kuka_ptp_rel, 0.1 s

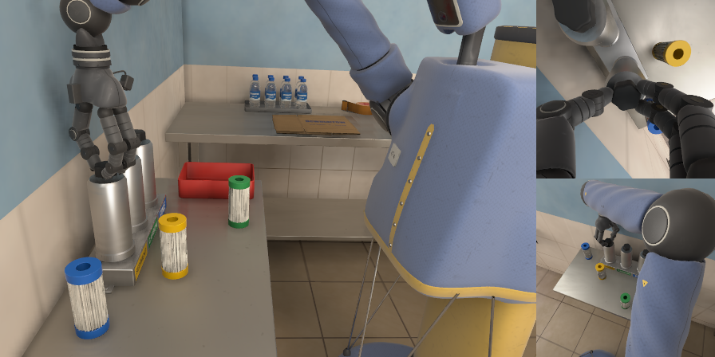R joints 142 0 -137 89 -45 52 35, 788 77 235, 0 0 -100, -80 59 0, 29, tips 0 -28 176, 15 24 177, -15 24 177. Torso joints 463. Base. Camera 583 807 511, -13 -91 -39, -99 12 5

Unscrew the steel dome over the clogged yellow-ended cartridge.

PTP_REL {A1 0.95, A2 -0.81, A3 -1.73, A4 0.40, A5 3.11, A6 0.42, A7 -9.96}
GRIP(14.7)
